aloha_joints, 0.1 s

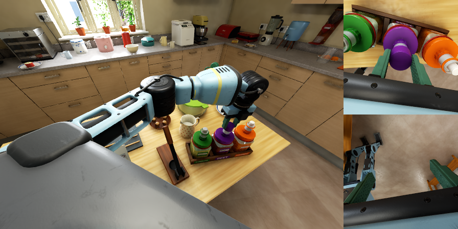R joints 17 103 9 116 -66 107 -151, 285 -460 351, -23 0 -97, 0 -100 0, 110. L joints 102 -5 -88 52 -92 91 -87, 545 -50 220, -1 0 -100, 59 -81 0, 40. Torso joints 493. Base. Head 26 44. Camera 120 36 621, 65 32 -70, 44 -90 0
[1.775, -0.089, -1.536, 0.908, -1.612, 1.581, -1.519, 0.36, 0.303, 1.799, 0.149, 2.028, -1.160, 1.866, -2.641, 1.00, 0.493, 0.000, 0.000, 0.000, 0.456, 0.769]

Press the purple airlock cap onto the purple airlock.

[1.776, -0.090, -1.534, 0.905, -1.610, 1.584, -1.521, 0.26, 0.303, 1.798, 0.147, 2.030, -1.161, 1.866, -2.640, 1.00, 0.494, 0.000, 0.000, 0.000, 0.457, 0.769]
